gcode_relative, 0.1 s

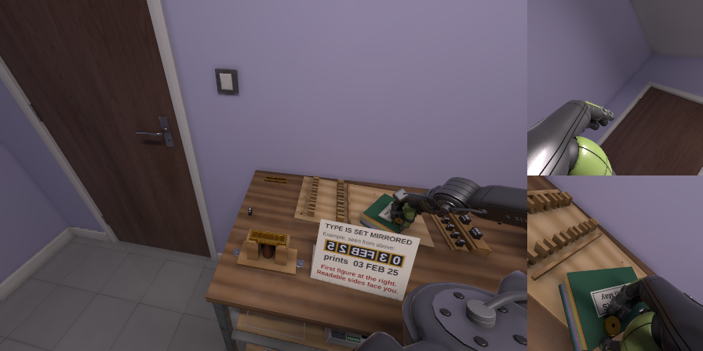R 241 -647 72, -1 0 -100, 75 -66 -1, 27, tips 15 25 124, 24 67 125, 6 68 125, -10 39 64, -21 40 58. L 340 378 493, 75 -65 12, -57 -73 -38, 96, tips 15 12 123, 21 -106 124, 4 -106 125, -13 -107 122, -28 -104 102. Base. Head -33 36. Camera 93 -48 573, 68 -44 -59, -54 -84 0

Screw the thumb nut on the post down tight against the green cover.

T1 G91 G1 X0.2 Y-0.3 Z0.0 A0.0 B0.0 C-0.2 S18.9
T1 M100 (thumb) 0.0 2.3 0.0
T1 M100 (index) 0.0 -2.5 0.0
T1 M100 (middle) 0.5 -2.4 0.0
T1 M100 (ring) 0.0 0.5 1.0
T1 M100 (little) -0.1 0.0 0.9
